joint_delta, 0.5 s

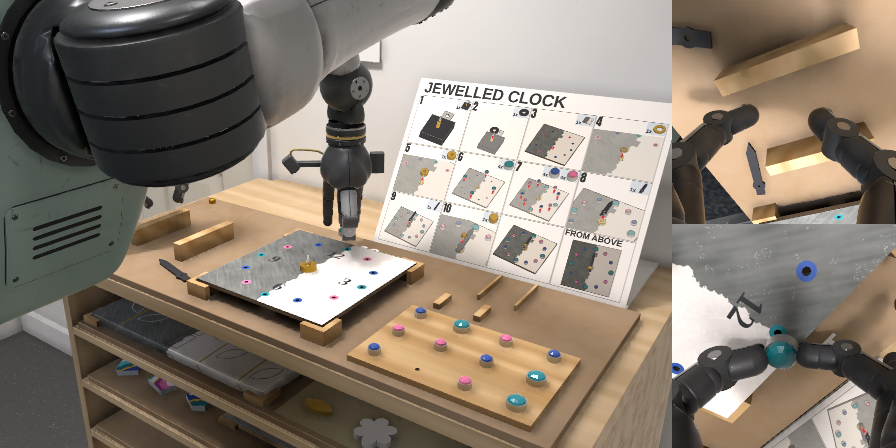R joints 102 0 -117 69 -69 21 118, 595 4 59, -1 0 -100, 75 66 -1, 16, tips 0 -19 128, 23 78 145, 0 15 130, -23 79 145. L joints 119 51 -128 111 -70 11 -60, 494 314 91, 0 0 -100, 91 -42 0, 33, tips 0 26 145, 23 -101 131, 0 -25 147, -23 -102 129. Torso joints 706. Base. Camera -210 -577 465, 75 56 -36, 59 -80 -1

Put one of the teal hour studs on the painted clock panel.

R491501497500509490498485t500508496i500500500m500487494r500500500 L500500500500500500499499t500500500i500497497m500500500r500499500 B500500500
